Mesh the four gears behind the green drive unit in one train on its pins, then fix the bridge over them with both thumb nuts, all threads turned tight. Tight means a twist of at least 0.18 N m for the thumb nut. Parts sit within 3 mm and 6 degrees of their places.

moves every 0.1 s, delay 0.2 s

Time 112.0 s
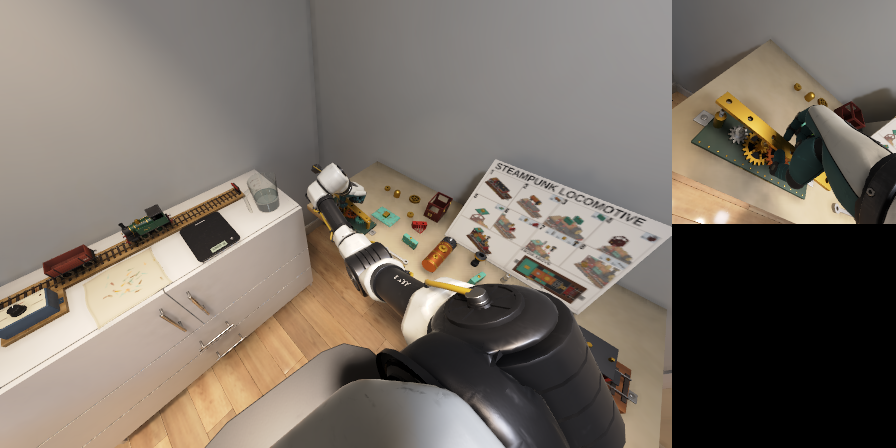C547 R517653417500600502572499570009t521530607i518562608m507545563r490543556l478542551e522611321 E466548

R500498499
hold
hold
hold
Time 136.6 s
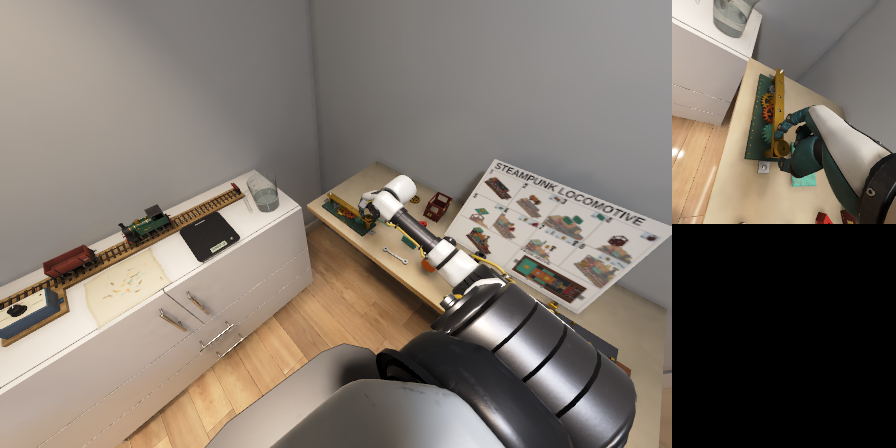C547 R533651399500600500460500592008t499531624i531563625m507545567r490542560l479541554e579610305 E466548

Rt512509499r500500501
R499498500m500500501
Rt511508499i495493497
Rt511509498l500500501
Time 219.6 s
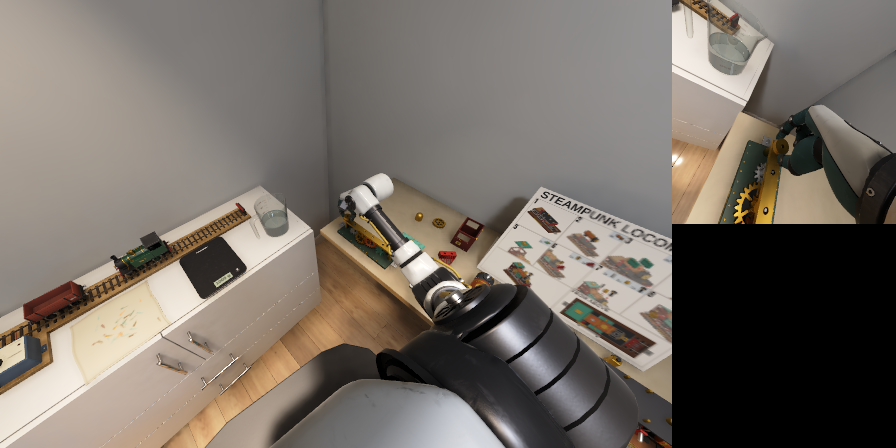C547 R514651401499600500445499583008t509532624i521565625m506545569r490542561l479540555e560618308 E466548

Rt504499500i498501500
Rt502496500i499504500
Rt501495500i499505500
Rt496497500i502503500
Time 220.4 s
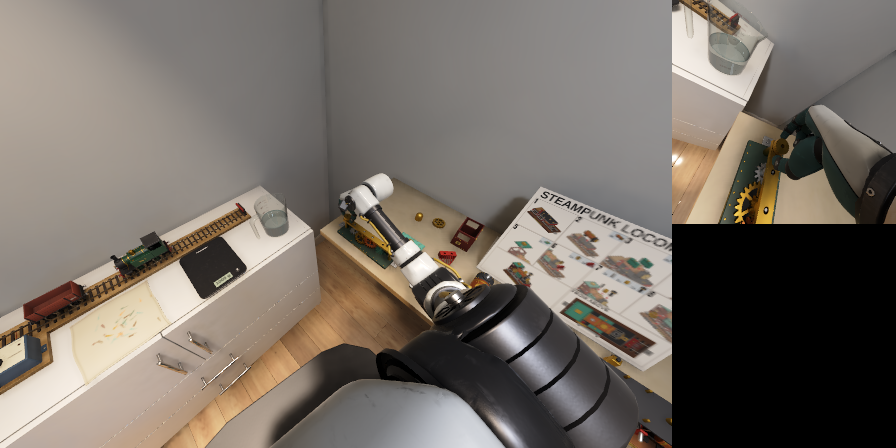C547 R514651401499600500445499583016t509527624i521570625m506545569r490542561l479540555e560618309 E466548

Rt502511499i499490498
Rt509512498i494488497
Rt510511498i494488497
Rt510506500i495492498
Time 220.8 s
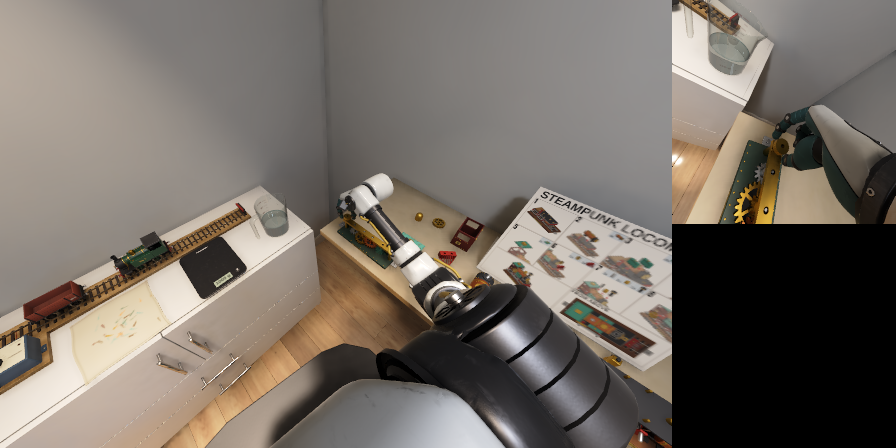C547 R514651401499600500445499583000t500537624i529560624m506545569r490542561l479540555e559618309 E466548

Rt511506499i495493497
Rt512506499i494493497
Rt512507497i494492496
Rt512508497i493491496
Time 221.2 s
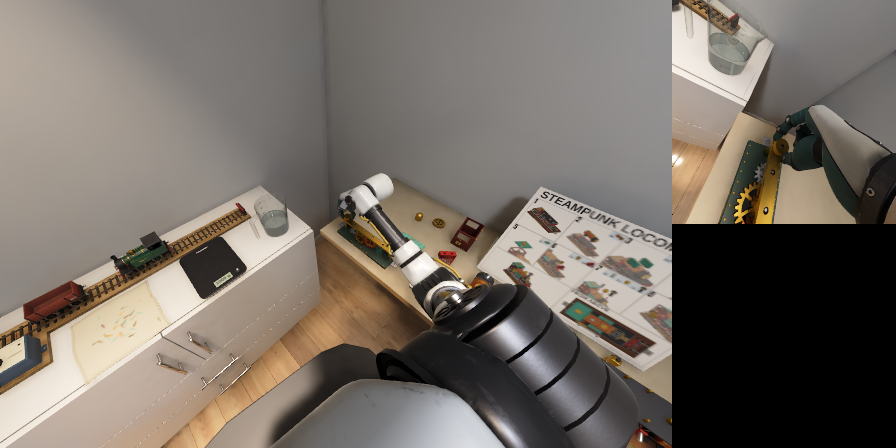C547 R514651401499600500445499583002t503536624i527561625m506545569r490542561l479540555e560618309 E466548

Rt512510496i494490496
Rt511511496i494489496
Rt510513496i497489497
hold
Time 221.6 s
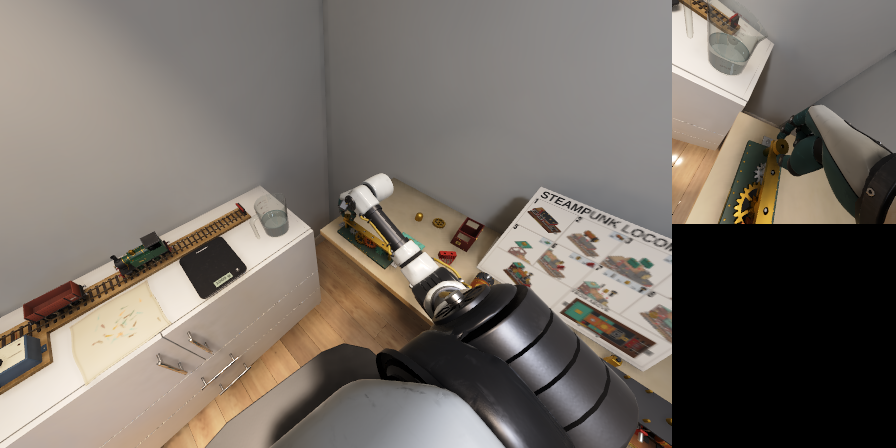C547 R514651401499600500445499583009t510531624i519565625m506545569r490542561l479540555e560618308 E466548

Rt503498500i499503500
Rt502495500i499505500
Rt499495500
Rt493498500i506502500
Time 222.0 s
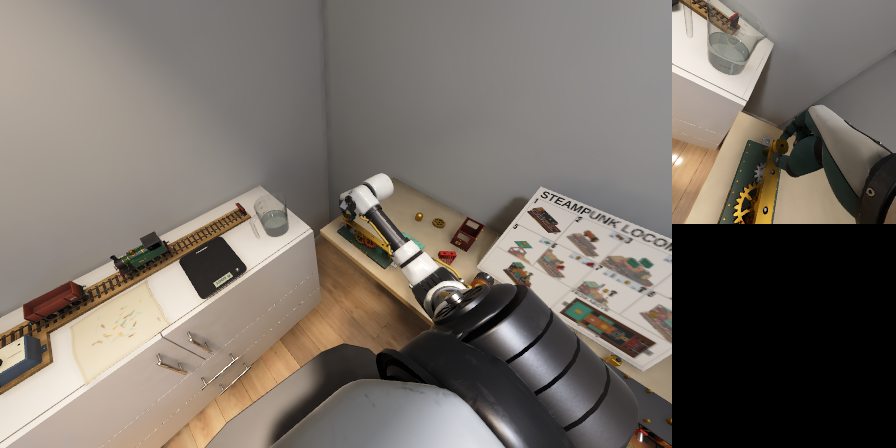C547 R514651401499600500445499583012t515530624i515567625m506545569r490542561l479540555e559618308 E466548

Rt486503500i512497500
Rt484507500i515493500
Rt489509500i511492500
Rt498510499i503491499
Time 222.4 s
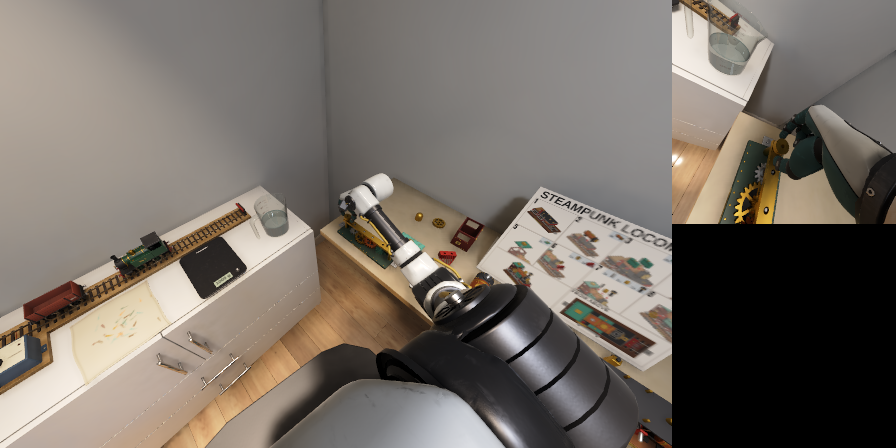C547 R514651401499600500445499583014t506528624i524569625m506545569r490542561l479540555e560618309 E466548

Rt507512499i496489498
Rt510512498i493488496
Rt510507499i494492497
Rt510506499
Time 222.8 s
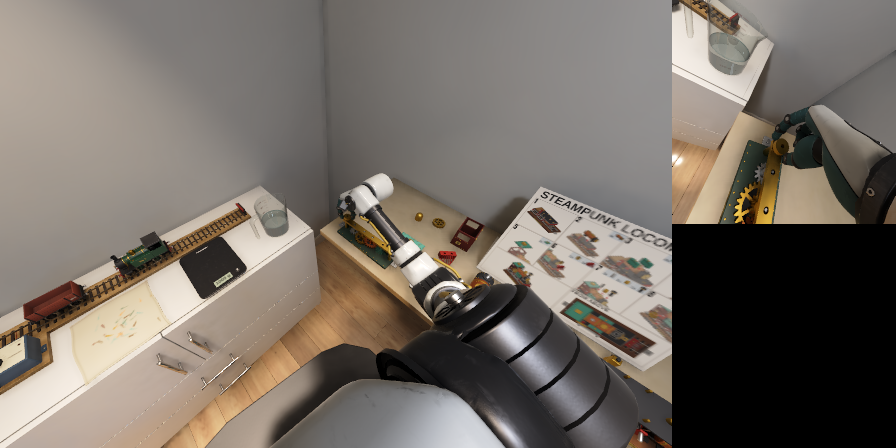C547 R514651401499600500445499583000t501538624i529559625m506545569r490542561l479540555e559618309 E466548

Rt511506499i494493497
Rt511507498i494492497
Rt512508497i494492496
Rt512509496i494491496
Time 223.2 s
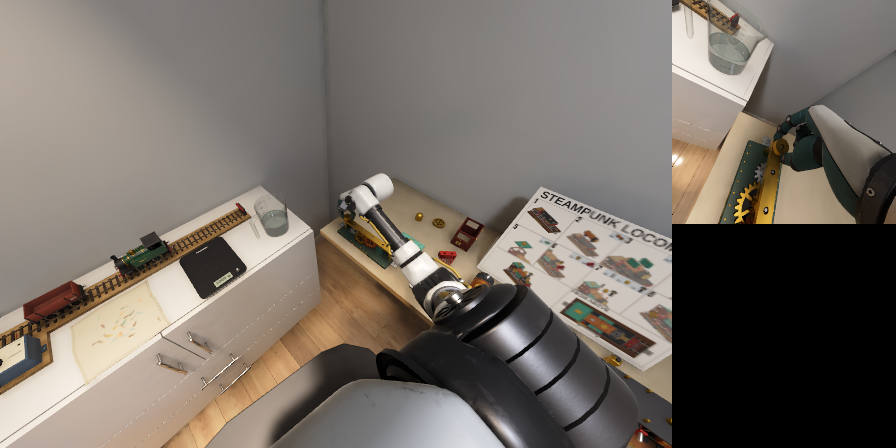C547 R514651401499600500445499583004t504535624i526562625m506545569r490542561l479540555e560618308 E466548

Rt512511496i494490496
Ri495489497
Rt509513496
Rt503499499i498501500
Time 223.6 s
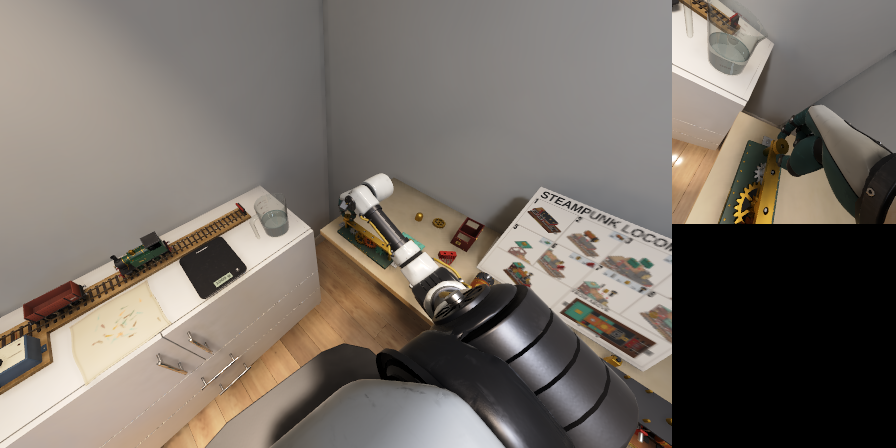C547 R514651401499600500445499583009t512531624i518565625m506545569r490542561l479540555e560618308 E466548

Rt502496500i499504500
Rt500495500i499505500
Rt495497500i503503500
R500499499t488501500i510499500
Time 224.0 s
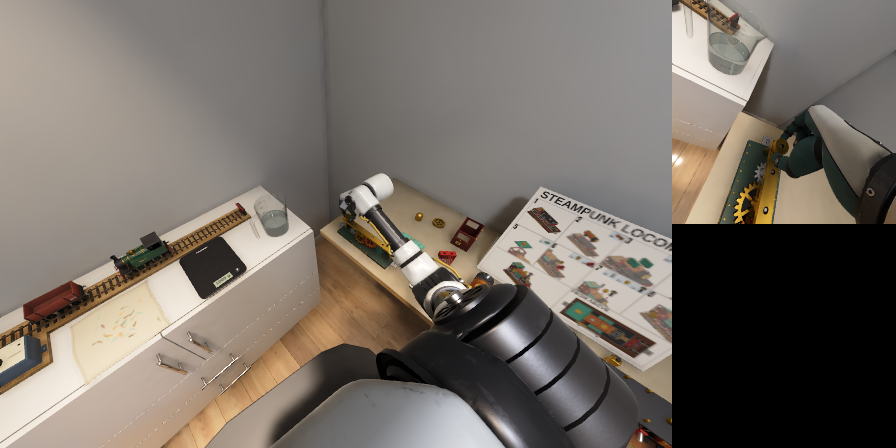C547 R514651401499600500445499583013t516529624i515568625m506545569r490542561l479540555e559618308 E466548

Rt484506500i515494500
Rt486508500i513492500
Rt495509499i506492499
Rt504511499i498490498
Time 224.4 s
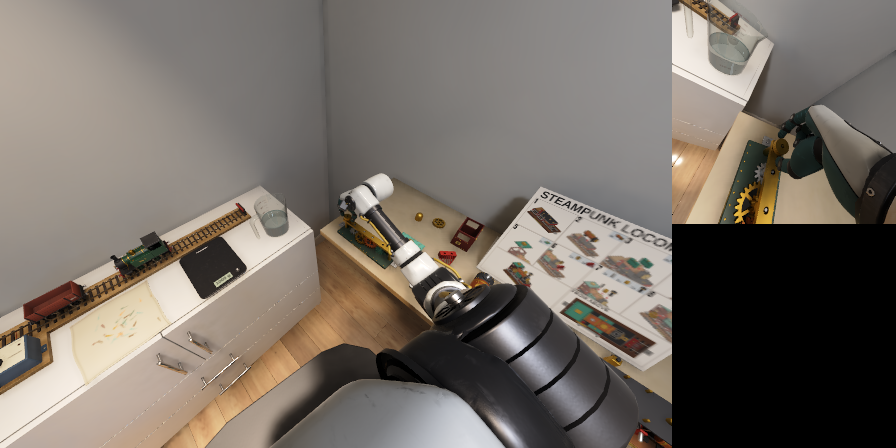C547 R514651401499600500445499583012t502529624i527567625m506545569r490542561l479540555e560618309 E466548

Rt510513499i494488497
Rt511507500i494491498
hold
Rt511506499i495492497
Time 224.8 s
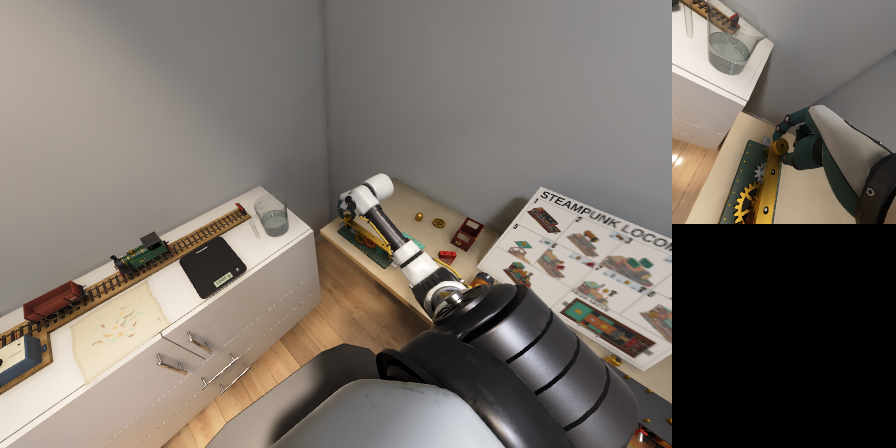C547 R515651401499600500445499583000t501538624i529560625m506545569r490542561l479540555e560618309 E466548

Rt511507498i494492496
Rt511508497i493491496
Rt512509496i493491496
Rt512510496i494490496
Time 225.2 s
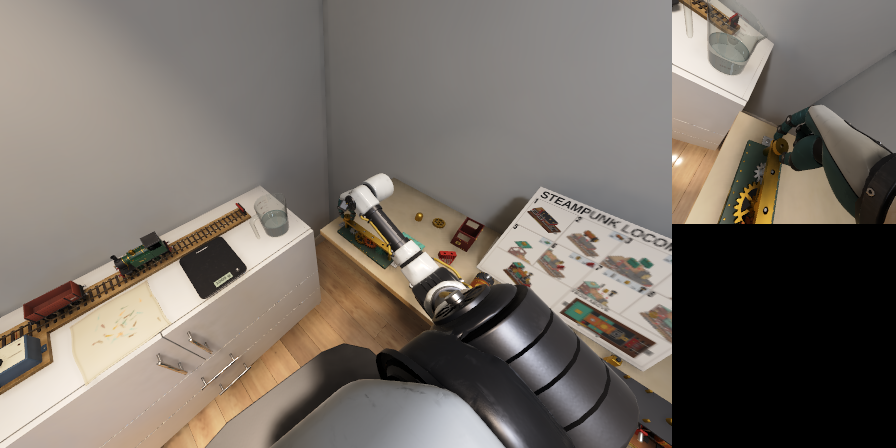C547 R515651401499600500445499583005t505535625i525563625m506545569r490542561l479540555e560618309 E466548

Rt511511496i495489496
Rt509512496
Rt504499500i497501500
Rt502497499i498503500
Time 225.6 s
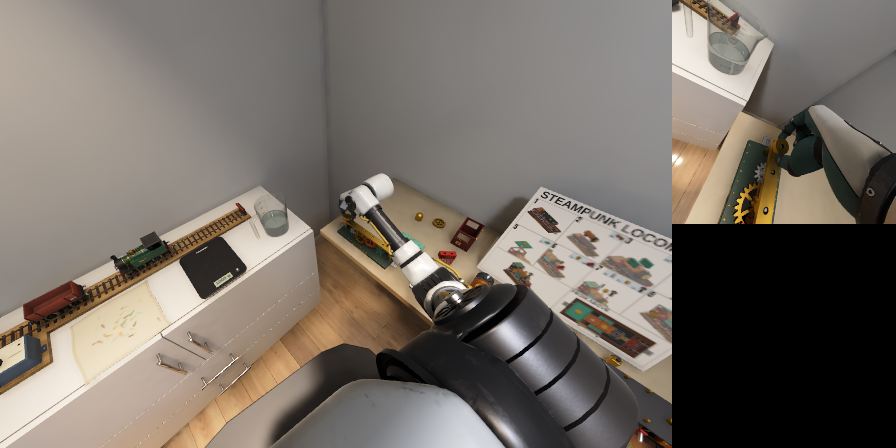C547 R515651401499600500445499583010t513531624i517566625m506545569r490542561l479540555e560618308 E466548

Rt502495500i499505500
Rt498497500i501503500
Rt491499500i508501500
Rt485504500i513496500
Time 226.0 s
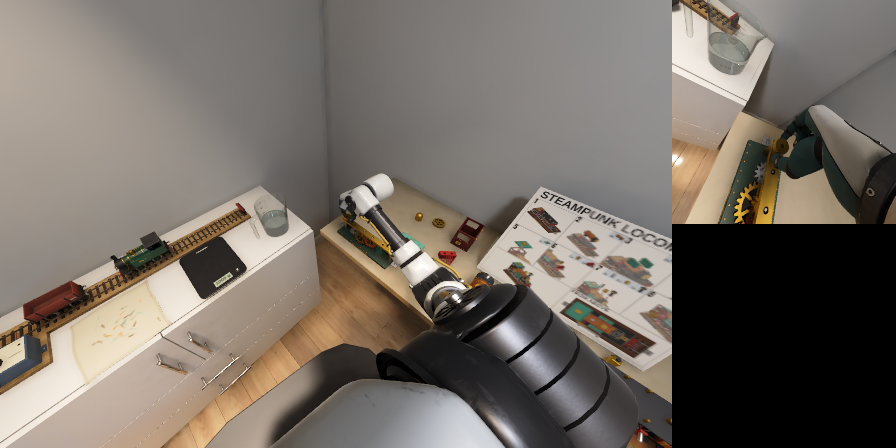C547 R515651401499600500445499583015t516527624i515570625m506545569r490542561l479540555e560618308 E466548

Rt484508500i514493500
Rt491509500i509492500
Rt500510499i501491498
Rt508512498i495488497
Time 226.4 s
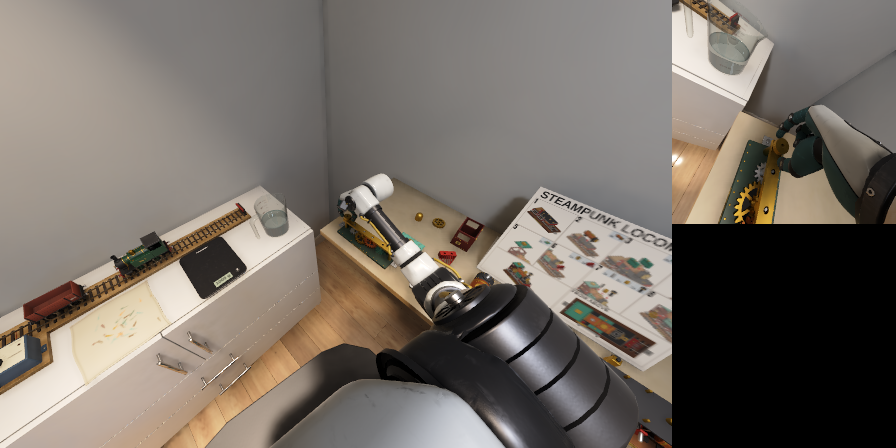C547 R515651401499600500445499583010t499531624i529566625m506545569r490542561l479540555e560618308 E466548

Rt510512498i493488496
Rt510506500i495491498
Rt511506499i495492497
Ri494492497
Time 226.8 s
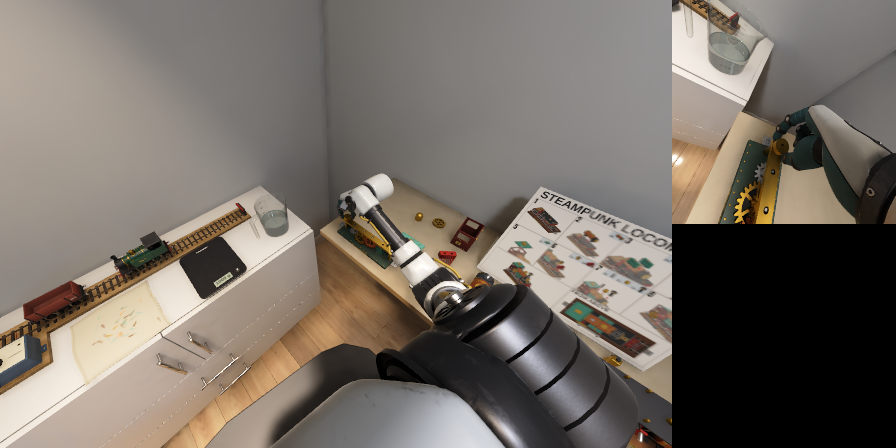C547 R514651401499600500445499583000t501538624i528560625m506545569r490542561l479540555e560618308 E466548

Rt511507497i493492496
Rt512508497i494491496
Rt512509496i494490496
Rt511511496i494489496
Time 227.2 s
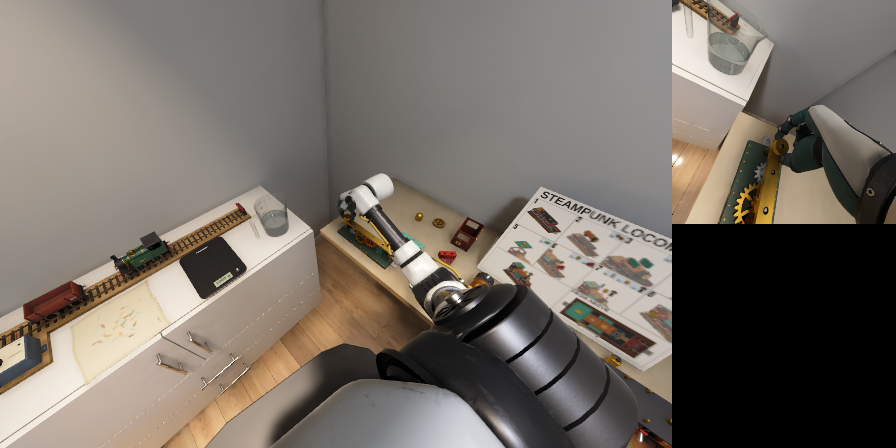C547 R514651401499600500445499583006t506534624i523564625m506545569r490542561l479540555e560618308 E466548

Rt510512496i496489497
Rt508513496
Rt503498500i499502500
Rt502495500i499505500
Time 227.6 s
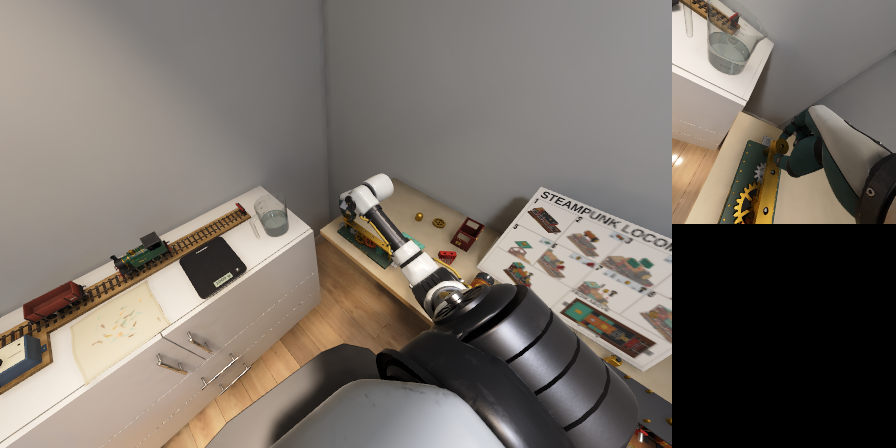C547 R515651401499600500445499583010t514531624i516566625m506545569r490542561l479540555e560618308 E466548

Rt500495500
Rt494497500i505502500
Rt487502500i511498500
Rt484506500i515494500
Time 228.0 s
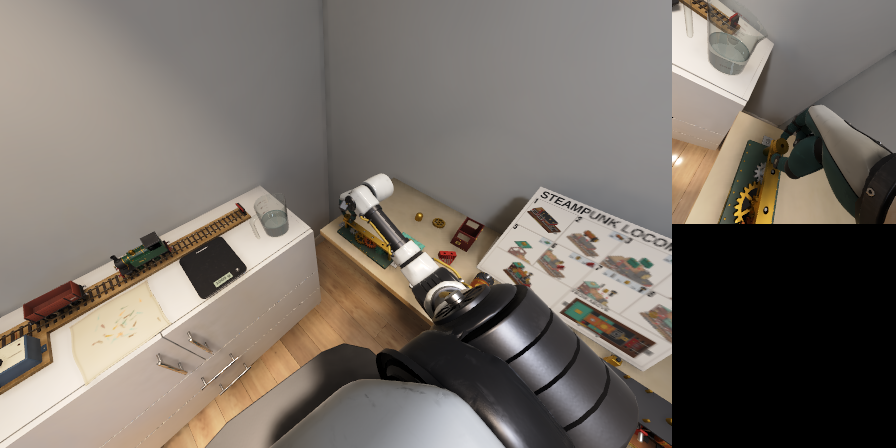C547 R515651401499600500445499583016t516527624i515571625m506545569r490542561l479540555e560618308 E466548

Rt487509500i511492500
Rt496510499i504491499
Rt505512499i497489498
Rt510513498i493488496
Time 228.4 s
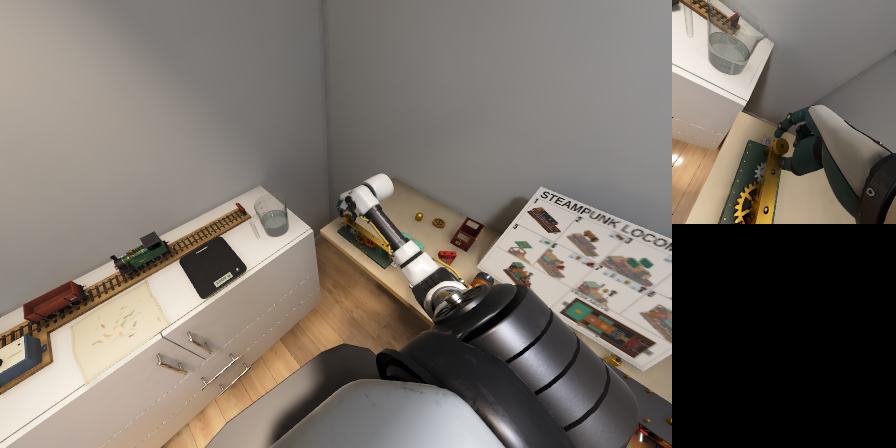C547 R515651401499600500445499583010t500531625i530566625m506545569r490542561l479540555e560618308 E466548

Rt511507500i494491498
Ri495492497
Rt511506499i495492497
Rt511507497i494492496
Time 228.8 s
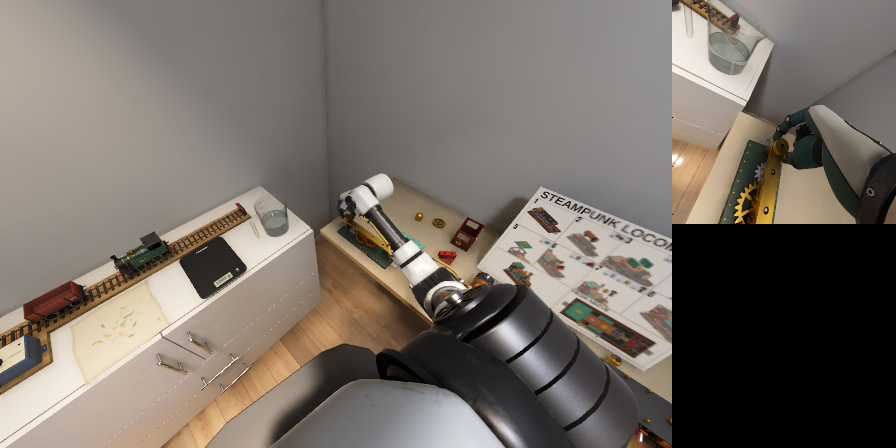C547 R515651401499600500445499583001t502537624i528561625m506545569r490542561l479540555e560618309 E466548

Rt512507497i494491496
Rt512509496i493491496
Rt512510496i494490496
Ri495489497
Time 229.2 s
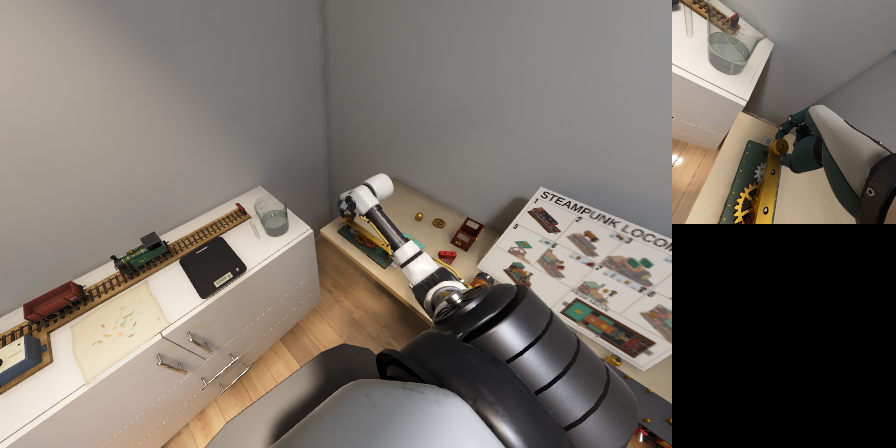C547 R515651401499600500445499583006t507533624i523564625m506545569r490542561l479540555e560618308 E466548

Rt509513496
Rt503499500i497501500
Rt502496500i498504500
Rt501495500i499505500
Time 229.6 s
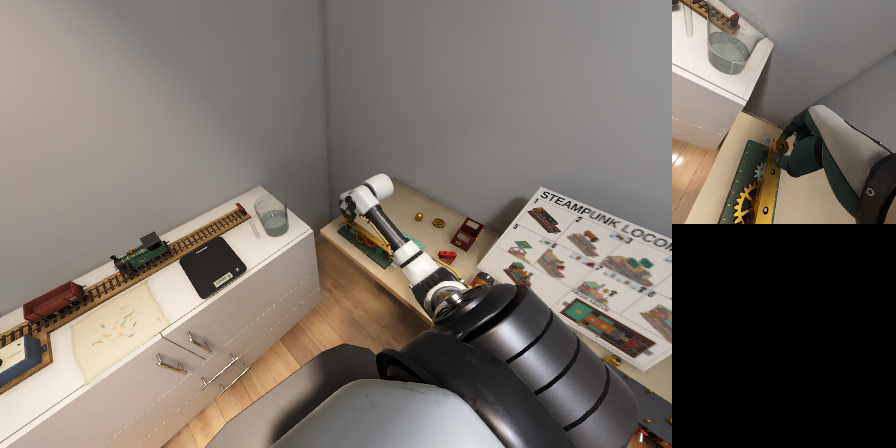C547 R515651401499600500445499583010t515531624i516566625m506545569r490542561l479540555e560618308 E466548

Rt497497500i502503500
Rt490500500i509500500
Rt484505500i514495500
Rt485508500i514492500
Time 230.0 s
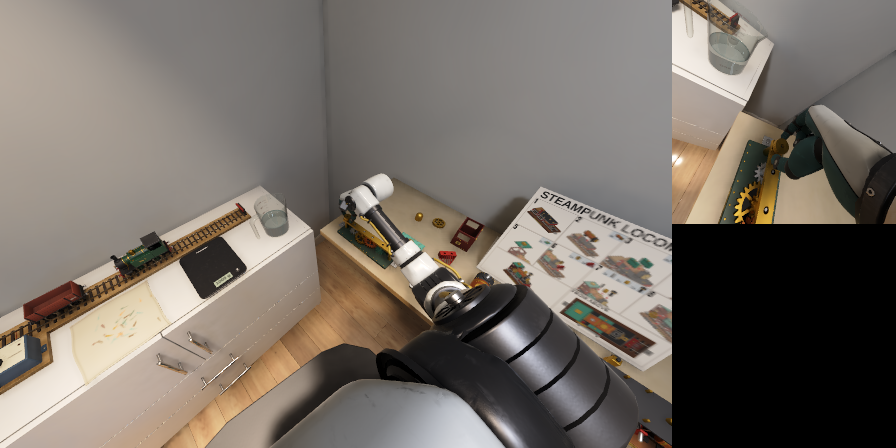C547 R515651401499600500445499583017t514526624i516571625m506545569r490542561l479540555e560618309 E466548

Rt492509499i507492499
Rt502511499i499490498
Rt509512499i494488497
Rt510511499i494488497
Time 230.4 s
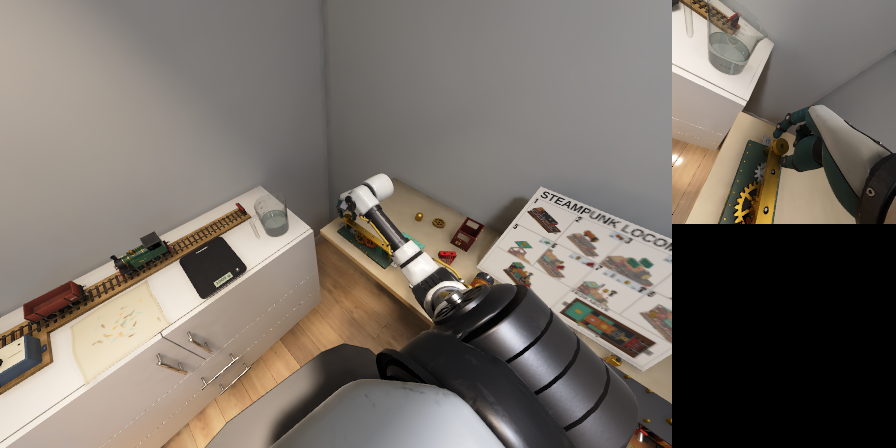C547 R515651401499600500445499583004t498535624i531562625m506545569r490542561l479540555e560618308 E466548

Rt510506499i495492497
Rt511506499i495492497
Rt512506498i494492496
Rt512507497i494492496
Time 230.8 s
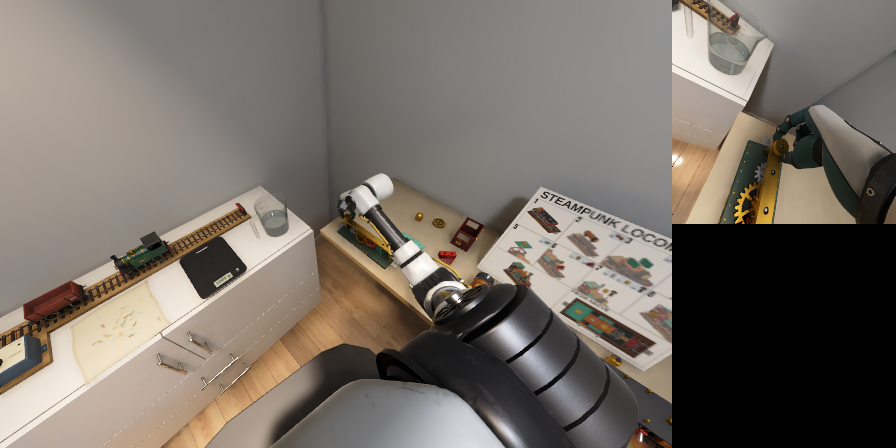C547 R515651401499600500445499583001t502537624i528561625m506545569r490542561l479540555e560618309 E466548

Rt512508497i493491496
Rt512510496i494490496
Rt511511496i495489496
Ri497488497
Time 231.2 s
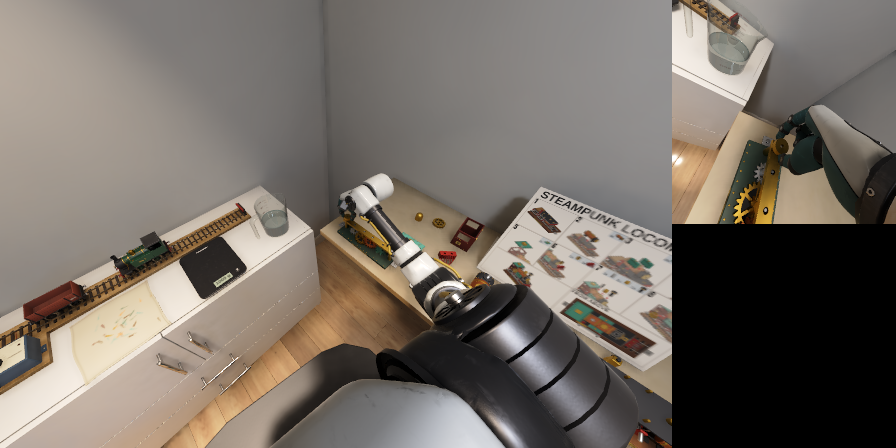C547 R515651401499600500445499583008t508532624i521565625m506545569r490542561l479540555e560618308 E466548

R499498498t508513496
Rt503498500i498502500
Rt502495500i499505500
Rt499495500
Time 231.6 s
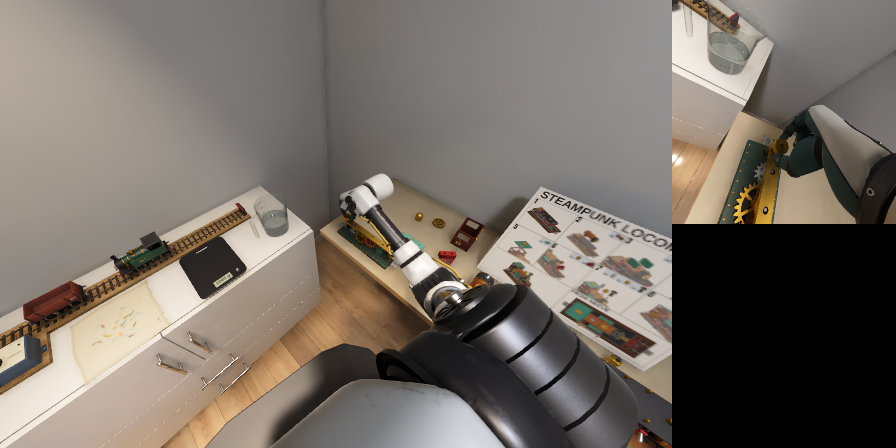C547 R515651401500600500445499583010t515531624i515566625m506545569r490542561l479540555e559618308 E466548

Rt493498500i506502500
Rt486503500i512497500
Rt484507500i515493500
Rt489508500i511492500
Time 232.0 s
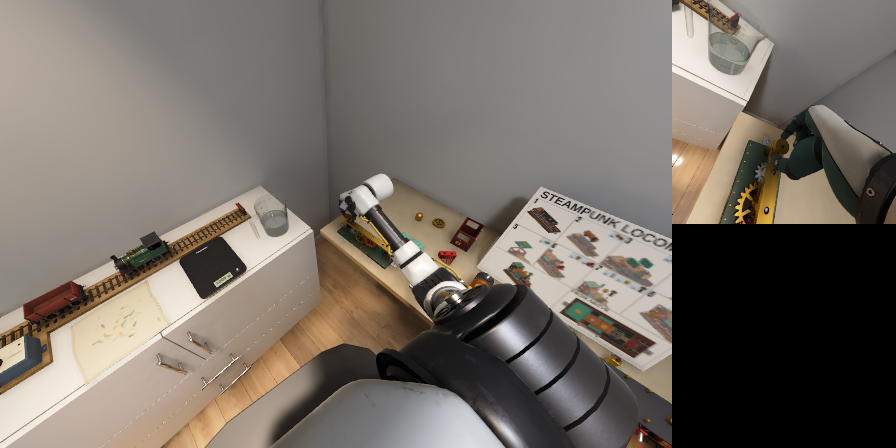C547 R514651401499600500445499583017t514526624i516571625m506545569r490542561l479540555e560618308 E466548

Rt498510499i503491499
Rt507512499i496489498
Rt510512498i493488496
Rt510507499i494492497
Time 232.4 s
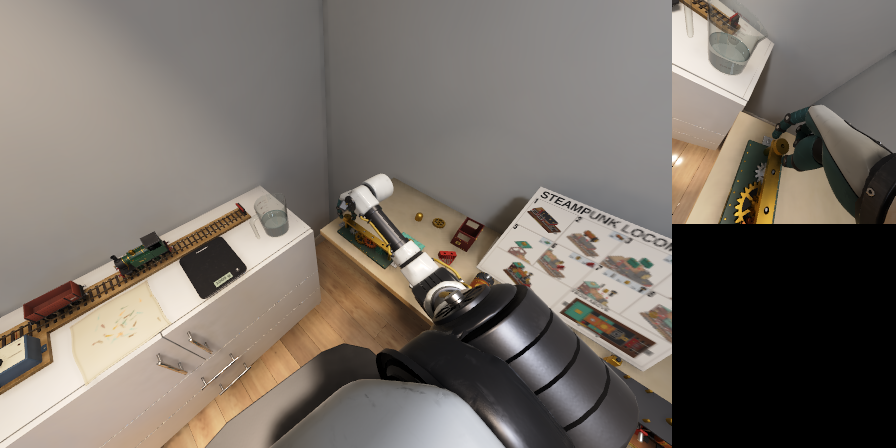C547 R514651401499600500445499583002t500536624i530561625m506545569r490542561l479540555e559618308 E466548

Rt511506499
Ri495492497
Rt511507498i494492497
Rt511508497i493492496
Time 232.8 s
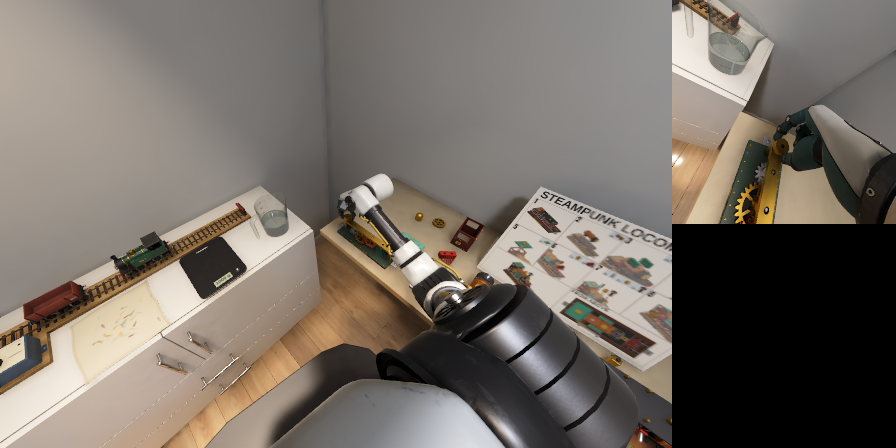C547 R514651401499600500445499583002t503536624i527561625m506545569r490542561l479540555e560618308 E466548

Rt512509496i493491496
Rt511511496i494490496
Rt510512496
Rt508513496i498488497
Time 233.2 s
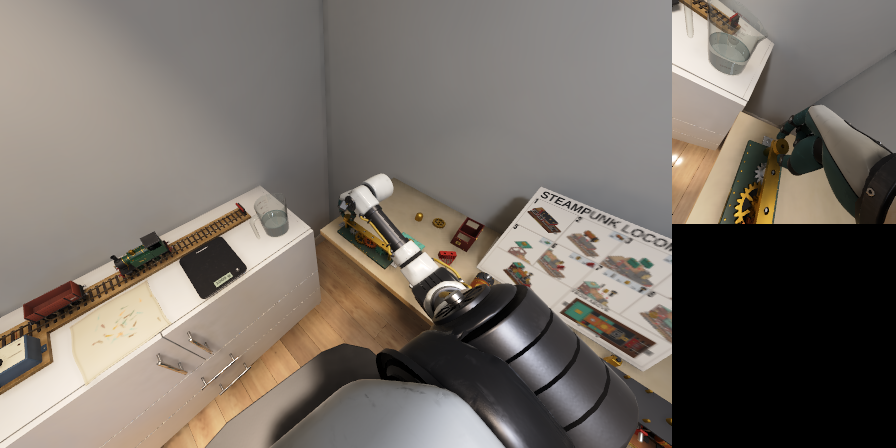C547 R514651401499600500445499583008t509532624i520565625m506545569r490542561l479540555e560618308 E466548

Rt503499500i498501500
Rt502496500i499504500
Rt501495500i499505500
Rt496497500i504503500
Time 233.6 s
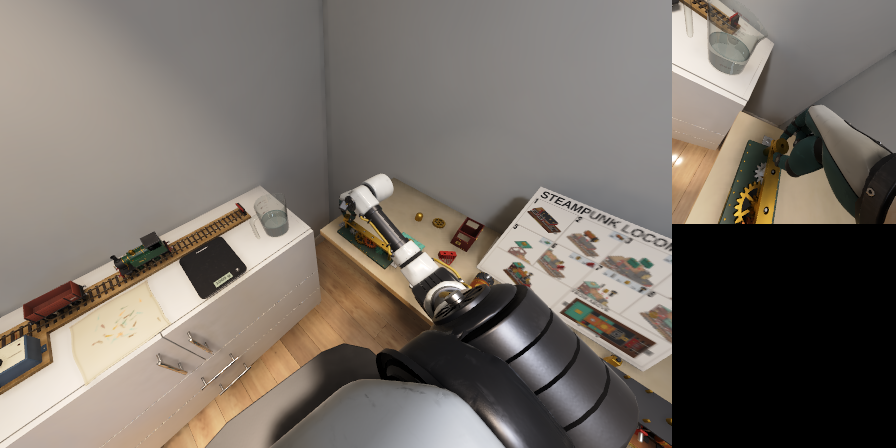C547 R514651401499600500445499583011t515530624i515567625m506545569r490542561l479540555e559618308 E466548

Rt489500500i510499500
Rt484505500i515494500
Rt485508500i513492500
Rt494509499i506492499
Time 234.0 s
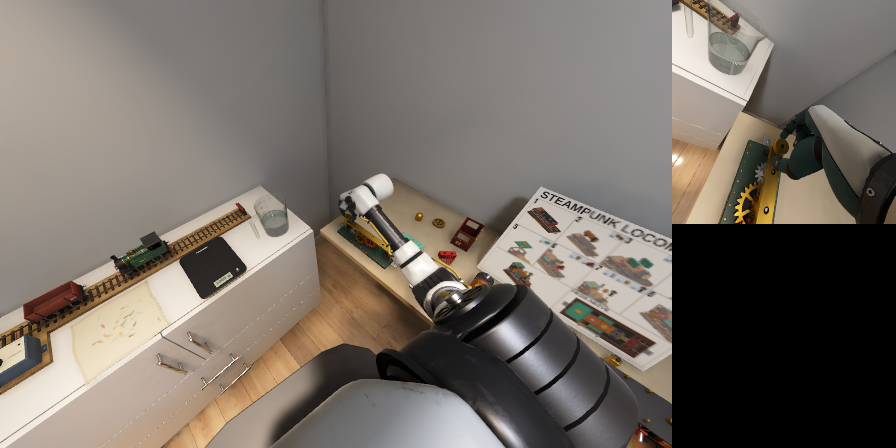C547 R514651401499600500445499583016t511526624i519571625m506545569r490542561l479540555e560618308 E466548

Rt504512499i498490498
Rt510513498i493488497
Rt511508500
Rt510506499
